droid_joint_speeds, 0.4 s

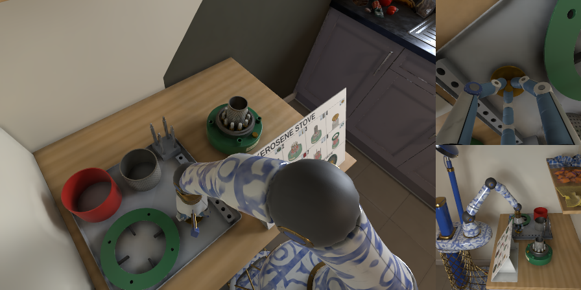R joints -31 37 -14 111 15 34 -23, 468 150 879, 0 0 -100, 87 50 0, 11, tips 0 -12 145, 12 7 146, -13 7 145. Torso joints 571. Base. Camera 264 264 1636, 39 -37 -84, -62 -78 5

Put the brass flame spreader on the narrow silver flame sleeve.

[-0.02, -0.16, -0.05, -0.02, -0.07, 0.18, 0.03, 1.00, 0.000, 0.005, -0.003, -0.006, -0.004, -0.004, 0.005, -0.003, -0.004, 0.000, 0.000, 0.000, 0.000]
